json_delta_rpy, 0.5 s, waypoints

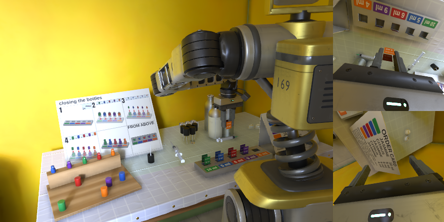R 467 -290 981, 36 7 -93, 91 17 37, 110. L 427 21 897, 0 0 -100, -29 96 0, 29. Base. Camera -532 367 1293, 94 -9 -31, -11 -99 -4

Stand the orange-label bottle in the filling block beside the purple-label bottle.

{"right": {"position": {"x": -0.1, "y": -0.2, "z": 0.1}, "rotation": {"roll": 0.1, "pitch": 0.0, "yaw": 0.0}}, "left": {"position": {"x": -19.3, "y": -109.1, "z": -32.0}, "rotation": {"roll": -0.2, "pitch": -0.2, "yaw": 0.0}, "grip": 0.21}, "base": {"forward": -0.2, "left": 0.0, "turn_left": 0.0}}
